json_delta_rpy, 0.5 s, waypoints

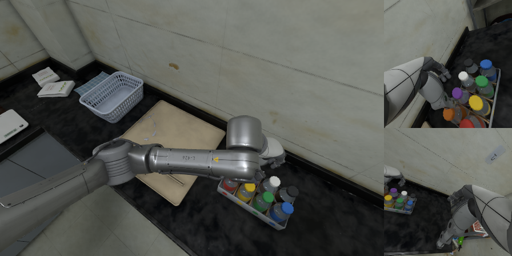R 631 -152 1206, 0 0 -100, 100 0 0, 104, tips 9 -10 133, 25 112 135, 7 113 135, -11 113 131. L 765 139 940, -1 0 -100, -95 32 1, 55, tips 13 -15 134, 26 -87 135, 7 -87 135, -11 -43 71. Base. Camera 451 71 1470, 33 50 -80, 81 -58 -3

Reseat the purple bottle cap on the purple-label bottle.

{"right": {"position": {"x": 0.2, "y": -0.1, "z": -0.2}}, "left": {"position": {"x": 0.2, "y": 0.2, "z": -14.0}, "rotation": {"roll": -0.1, "pitch": -0.3, "yaw": 0.2}, "grip": 0.45, "thumb": {"thumb_x": 0.9, "thumb_y": -4.1, "thumb_z": 0.0}, "index": {"index_x": 0.0, "index_y": 4.2, "index_z": 0.0}, "middle": {"middle_x": 0.2, "middle_y": 4.3, "middle_z": 0.0}, "ring": {"ring_x": 0.0, "ring_y": -0.1, "ring_z": -0.2}}}
